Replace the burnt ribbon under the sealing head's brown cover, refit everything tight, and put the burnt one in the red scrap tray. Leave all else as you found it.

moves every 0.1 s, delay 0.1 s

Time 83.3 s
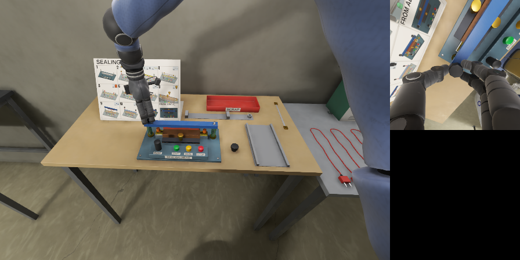C544 R450614388500600500552500414023t500477676i515522678m485522678e536469343 E496543

R499499496500444500500e480486483
R499499496500444500500e478486481
R500499496500444500500e478487481
R500500496500444501500e478489482
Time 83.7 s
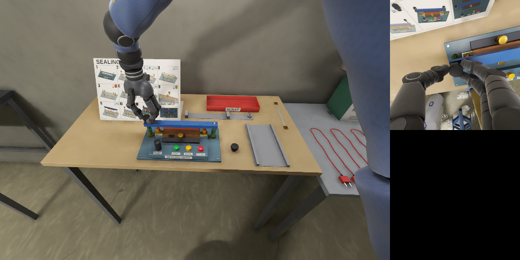C544 R450614388500600500597500478023t500477676i515522678m485522678e528462335 E496543

R500500496500444500500
R501499496500444500500
R501500496499447500500
R501500496499450500500e485497489
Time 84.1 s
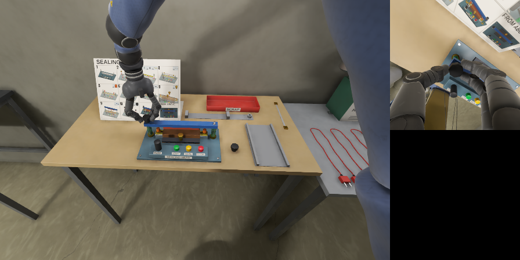C544 R450614387500600501583500556023t500477676i515522678m485522678e519456326 E496543

R502500496500456500500e498501500
R502500496500463500500e512506513
R502500497499473500500e517509518
R501500497499482500500e515509516
